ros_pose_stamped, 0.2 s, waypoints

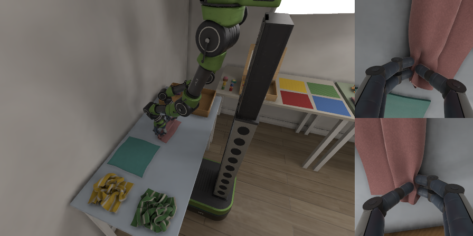R 411 -91 827, 7 0 -100, 100 0 7, 2, tips 0 -9 142, 12 10 144, -12 11 145. L 425 94 823, 8 0 -100, -100 -1 -8, 2, tips 0 11 142, 12 -8 144, -12 -8 144. Base. Camera -20 869 1760, 27 -70 -66, -93 -36 0
right_pose: {position: {x: 0.4114, y: -0.0910, z: 0.8266}, orientation: {x: 0.706, y: 0.708, z: 0.026, w: 0.024}}
right_gripper: {position: 0.0024}
right_thumb: {thumb_x: 0.0000, thumb_y: -0.0086, thumb_z: 0.1418}
right_index: {index_x: 0.0115, index_y: 0.0104, index_z: 0.1444}
right_middle: {middle_x: -0.0115, middle_y: 0.0115, middle_z: 0.1451}
left_pose: {position: {x: 0.4248, y: 0.0943, z: 0.8234}, orientation: {x: -0.708, y: 0.705, z: -0.029, w: 0.026}}
left_gripper: {position: 0.0016}
left_thumb: {thumb_x: 0.0000, thumb_y: 0.0106, thumb_z: 0.1423}
left_index: {index_x: 0.0115, index_y: -0.0079, index_z: 0.1445}
left_middle: {middle_x: -0.0115, middle_y: -0.0083, middle_z: 0.1444}
base: {forward: 0.0000, left: 0.0000, turn_left: 0.000}

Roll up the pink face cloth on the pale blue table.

right_pose: {position: {x: 0.4086, y: -0.0914, z: 0.8270}, orientation: {x: 0.703, y: 0.705, z: 0.069, w: 0.068}}
right_gripper: {position: 0.0000}
right_thumb: {thumb_x: 0.0000, thumb_y: -0.0007, thumb_z: 0.1388}
right_index: {index_x: 0.0115, index_y: 0.0027, index_z: 0.1423}
right_middle: {middle_x: -0.0115, middle_y: 0.0027, middle_z: 0.1419}
left_pose: {position: {x: 0.4222, y: 0.0950, z: 0.8239}, orientation: {x: -0.705, y: 0.702, z: -0.067, w: 0.068}}
left_gripper: {position: 0.0000}
left_thumb: {thumb_x: 0.0000, thumb_y: 0.0027, thumb_z: 0.1390}
left_index: {index_x: 0.0115, index_y: -0.0001, index_z: 0.1415}
left_middle: {middle_x: -0.0115, middle_y: -0.0009, middle_z: 0.1414}
